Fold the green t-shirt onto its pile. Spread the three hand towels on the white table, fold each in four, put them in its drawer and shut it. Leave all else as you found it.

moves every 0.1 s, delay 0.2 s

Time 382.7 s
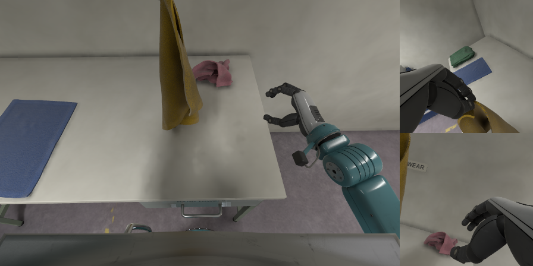C557 R547595332449562559515439578046t515516625i521577625m504577626e595602221 L483533346497597523599500511000t514457623i522448624m503444626e456491290 E500557

R493496500495510510500i500501500 L500500504
R493496500495510509500t501499500i500501500m500501500e464509500 L500500504
R493496500494510509500i500501500m500501500e470506502 L500500505
R493496500494511510500t500499500i500501500m500502500e473504503 L500500505
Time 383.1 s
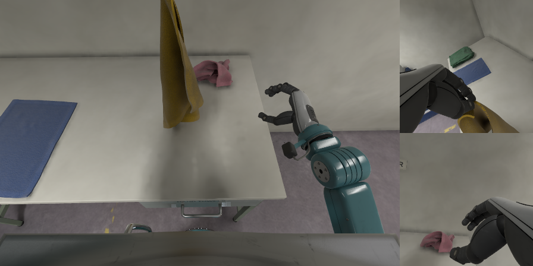C557 R544594332449559562535448578048t515515625i521578625m504578626e578608219 L483533348497597524599500511000t514457623i522448624m503444626e457492290 E500557

R492497500495511510500t500499500i500501500m500501500e473503503 L500499505501500500500
R491497500495510509500t500499500i500501500m500501500e474503504 L500500505
R491497500495510509500t500499500i500501500e474502506 L500500505
R491497501495509509500e479501506 L500500504
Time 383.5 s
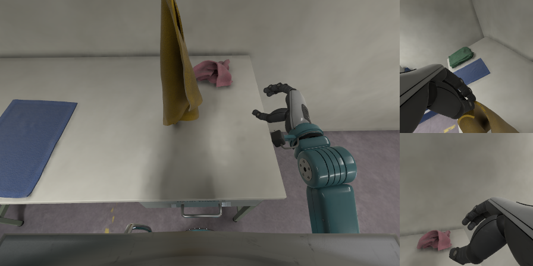C557 R541592332450558565553461575050t515514625i521579625m504580626e565610220 L483533350497597524599500510000t514457623i522448624m503444626e459493291 E500557

R494498501497506505500e502500508 L500500503501500500500
R498499500e526500510
Re539500512
Re541497514
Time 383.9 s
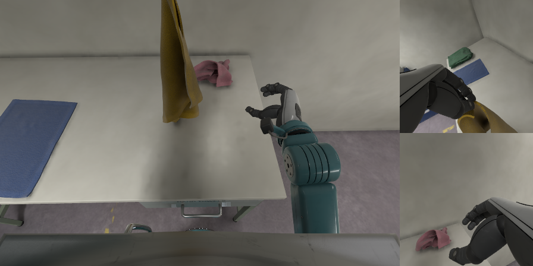C557 R538591332452556568566472570052t515514625i521580625m504580626e559611222 L483533351497597525599500510000t514457623i522448624m503444626e460494291 E500557

Re540494516
Re539492517
R499500500499501501500t500499500i500501500m500501500e531492517
R496499500497504505500e504499513 L500500502
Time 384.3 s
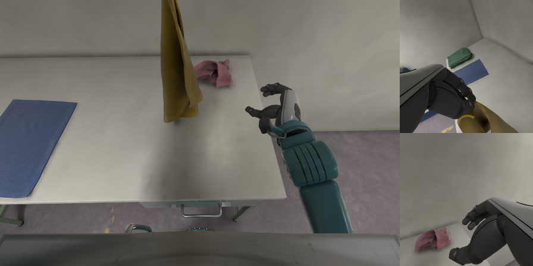C557 R538591332453556568566472570052t515513625i521580625m504580626e575610228 L483533352497597525599500510000t514457623i522448624m503444626e460494291 E500557

R491499500495508508500e478506509 L500500504
R488498500495510509500t500499500e466508508 L499500505
R487498500495510510500t500499500i500501500m500501500e470505511 L499499505
R488499500494510510500e476503515 L500499505501500500500
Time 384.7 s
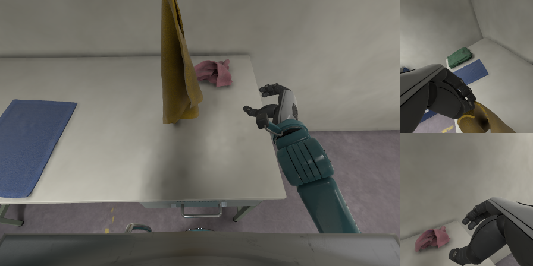C557 R536591332453556568570477567053t515513625i521581625m504581626e578609233 L483533352497597525599500510000t514457623i522448624m503444626e460495291 E500557

R487499500494510509500e480501517 L501500505
R484500499496510507500e482500517 L500500506
R480501499497509505500e483499517 L499500506
R471501498499508503500e482498520 L500500507501500500500
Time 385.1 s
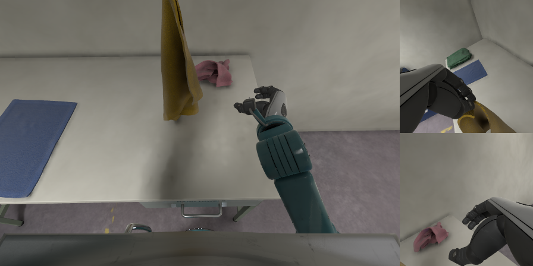C557 R531590332456555571583495555055t515512625i521582625m504582626e567611239 L483532355497597526599500510000t514457623i522448624m503444626e462496292 E500557

R462502497500507501500e473497518 L500499507
R456503496501507500500e465496514 L500500507501500500500
R455502496500507500500e468493518 L500500507501500500500
R461502497500507500500e474491522 L500500507
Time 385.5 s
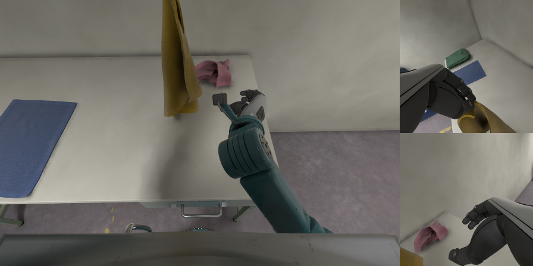C557 R519591331462554575589500545055t515512625i521582625m504582626e558610246 L483532357497596527599500510000t514457623i522448624m503444626e464499292 E500557

R471502498500506501500e480491519 L500500505501500500500
R484502499500504501500e489495510 Le500505503
R495500499500501500500 L500499501
hold
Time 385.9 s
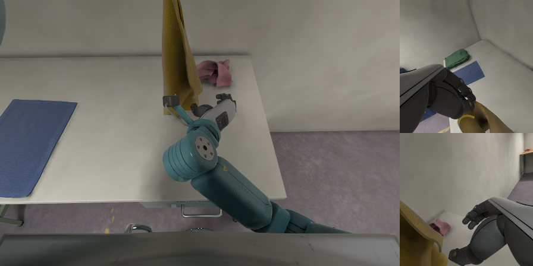C557 R503592330471554579594500535055t515512625i521582625m504582626e546607254 L483533360497596527599500510000t514457623i522448624m503444626e468502292 E500557

hold
hold
hold
hold
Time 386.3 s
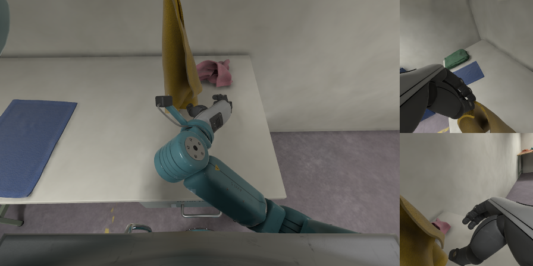C557 R502592330471553580594500534055t515512625i521582625m504582626e546606255 L483532360497596528599500510000t514457623i522448624m503444626e468502293 E500557

hold
hold
hold
hold
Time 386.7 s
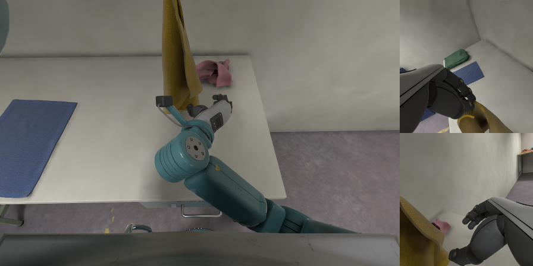C557 R502592330471553579594500534055t515512625i521582625m504582626e546606255 L483532360497596528599500510000t514457623i522448624m503444626e468502293 E500557

hold
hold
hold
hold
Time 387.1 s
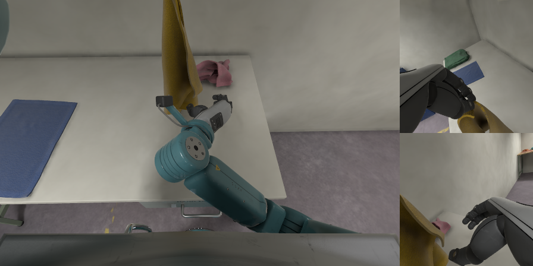C557 R502592330471554579594500534055t515512625i521582625m504582626e546606255 L483532360497596528599500510000t514457623i522448624m503444626e468502293 E500557

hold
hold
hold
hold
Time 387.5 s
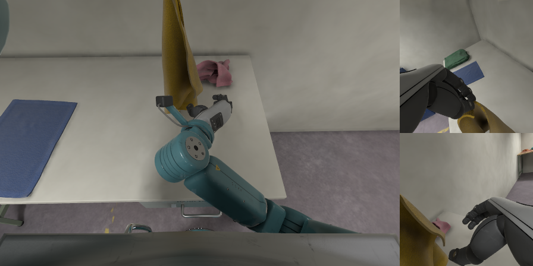C557 R502592330471554579594500534055t515512625i521582625m504582626e546606255 L483532360497596528599500510000t514457623i522448624m503444626e468502293 E500557

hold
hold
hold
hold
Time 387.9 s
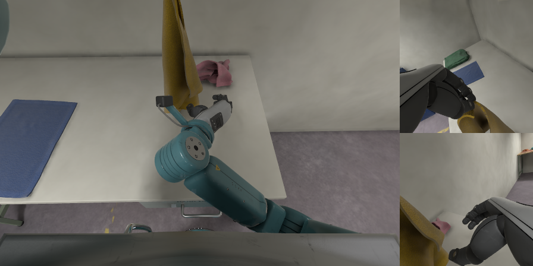C557 R502592330471554579594500534055t515512625i521582625m504582626e546606255 L483532360497596528599500510000t514457623i522448624m503444626e468502293 E500557

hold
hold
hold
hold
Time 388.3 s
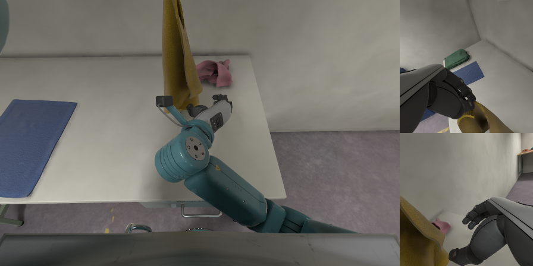C557 R502592330471554579594500534055t515512625i521582625m504582626e546606255 L483532360497596528599500510000t514457623i522448624m503444626e468502293 E500557

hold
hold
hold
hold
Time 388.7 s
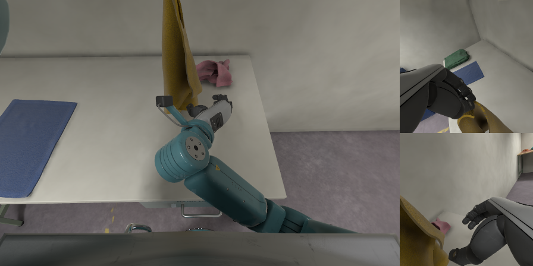C557 R502592330471554579594500534055t515512625i521582625m504582626e546606255 L483532360497596528599500510000t514457623i522448624m503444626e468502293 E500557

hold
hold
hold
R498501504
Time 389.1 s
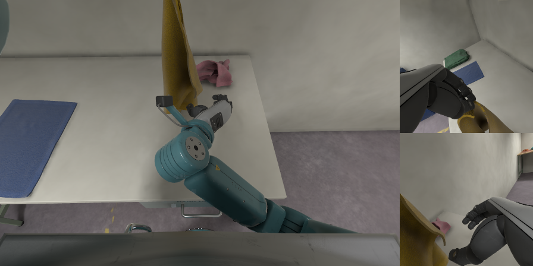C557 R502592330471554579594500534055t515512625i521582625m504582626e546606255 L483532360497596528599500510000t514457623i522448624m503444626e468502293 E500557

R497501508e502497510
R497501511e503495515
R497501513t500501500i500499500m500499500e503494516
R496501515e503493518
